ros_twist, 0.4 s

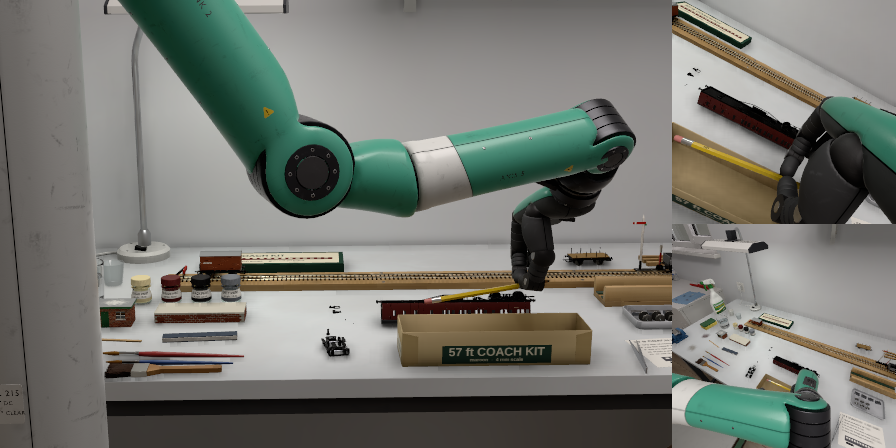R 377 -524 99, 1 12 -99, 100 -1 1, 0, tips 24 46 133, 28 66 136, 9 56 81. Camera -833 -239 480, 97 -2 -23, -2 -100 -1

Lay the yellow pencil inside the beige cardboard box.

twist: {linear: {x: 0.001, y: 0.018, z: -0.009}, angular: {x: 0.00, y: 0.00, z: 0.00}}
gripper: {position: 0.000}
thumb: {thumb_x: 0.000, thumb_y: 0.000, thumb_z: 0.000}
index: {index_x: 0.000, index_y: 0.000, index_z: 0.000}
middle: {middle_x: 0.000, middle_y: -0.002, middle_z: 0.007}
